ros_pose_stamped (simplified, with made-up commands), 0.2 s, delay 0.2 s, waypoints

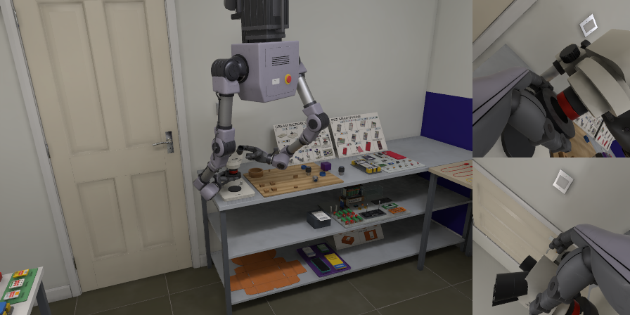R 228 -59 1014, 42 90 11, 88 -43 19, 96, tips 15 -8 124, 26 102 125, 5 103 125, -11 40 66, -27 38 59. L 259 16 888, -28 -96 0, -96 28 0, 87, tips 15 2 125, 26 -102 126, 5 -97 126, -15 -95 121, -38 -92 108. Base. Camera -1098 1268 1639, 68 -65 -33, -70 -71 -5
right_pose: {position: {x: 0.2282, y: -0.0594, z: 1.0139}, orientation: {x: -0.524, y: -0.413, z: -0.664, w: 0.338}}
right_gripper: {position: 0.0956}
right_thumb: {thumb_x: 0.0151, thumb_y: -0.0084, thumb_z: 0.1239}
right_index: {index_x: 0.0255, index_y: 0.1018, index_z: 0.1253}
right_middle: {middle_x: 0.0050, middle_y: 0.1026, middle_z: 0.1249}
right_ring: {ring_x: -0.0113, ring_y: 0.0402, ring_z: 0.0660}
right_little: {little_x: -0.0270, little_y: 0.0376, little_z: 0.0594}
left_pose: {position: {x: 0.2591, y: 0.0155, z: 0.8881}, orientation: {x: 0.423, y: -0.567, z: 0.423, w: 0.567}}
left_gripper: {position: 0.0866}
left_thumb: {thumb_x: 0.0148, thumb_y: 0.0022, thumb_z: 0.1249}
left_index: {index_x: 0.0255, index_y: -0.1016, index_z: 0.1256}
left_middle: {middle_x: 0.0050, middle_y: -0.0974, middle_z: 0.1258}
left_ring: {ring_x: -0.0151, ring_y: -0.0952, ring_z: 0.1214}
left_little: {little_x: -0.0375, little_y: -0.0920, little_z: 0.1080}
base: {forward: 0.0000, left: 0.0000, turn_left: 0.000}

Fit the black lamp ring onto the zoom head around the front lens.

right_pose: {position: {x: 0.2303, y: -0.0563, z: 1.0147}, orientation: {x: -0.521, y: -0.419, z: -0.663, w: 0.337}}
right_gripper: {position: 0.0960}
right_index: {index_x: 0.0259, index_y: 0.1017, index_z: 0.1253}
right_middle: {middle_x: 0.0050, middle_y: 0.1024, middle_z: 0.1249}
right_ring: {ring_x: -0.0112, ring_y: 0.0399, ring_z: 0.0657}
right_little: {little_x: -0.0269, little_y: 0.0371, little_z: 0.0596}
left_pose: {position: {x: 0.2603, y: 0.0158, z: 0.8881}, orientation: {x: 0.423, y: -0.566, z: 0.423, w: 0.567}}
left_gripper: {position: 0.0729}
left_thumb: {thumb_x: 0.0160, thumb_y: -0.0113, thumb_z: 0.1270}
left_index: {index_x: 0.0275, index_y: -0.0987, index_z: 0.1266}
left_middle: {middle_x: 0.0040, middle_y: -0.0872, middle_z: 0.1264}
left_ring: {ring_x: -0.0149, ring_y: -0.0953, ring_z: 0.1214}
left_little: {little_x: -0.0384, little_y: -0.0932, little_z: 0.1072}
base: {forward: 0.0000, left: -0.0001, turn_left: 0.000}
